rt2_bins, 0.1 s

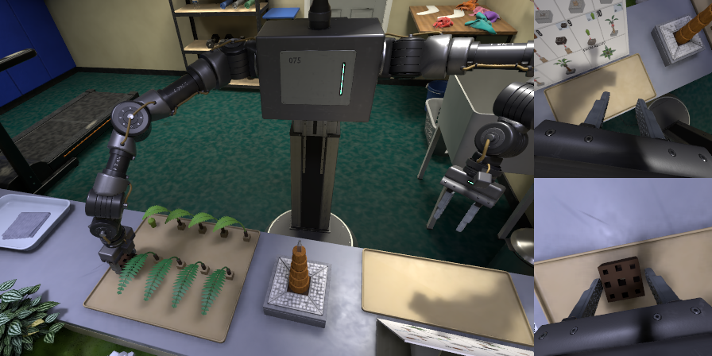R 551 -585 28, 0 -14 -99, -100 4 0, 70. L 473 345 273, 32 -27 -91, -64 -77 0, 43. Base. Camera 993 24 845, -73 -17 -66, -17 98 -7

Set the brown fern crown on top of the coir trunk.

0 128 128 128 128 128 128 185 128 128 128 128 128 128 154 128 128 128
